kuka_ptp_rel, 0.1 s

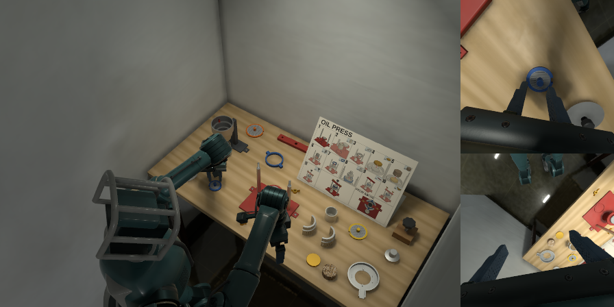R joints 146 21 -114 82 -39 98 -126, 406 -92 1203, 0 0 -100, 0 100 0, 110. L joints 120 3 130 111 -111 -43 -20, 328 476 834, 1 0 -100, -96 27 -1, 34. Torso joints 335. Base. Camera 203 -694 2307, 11 65 -75, 97 -24 -6

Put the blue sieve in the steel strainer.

L: PTP_REL {A1 -0.93, A2 0.90, A3 0.95, A4 -0.19, A5 1.25, A6 1.11, A7 -1.13}
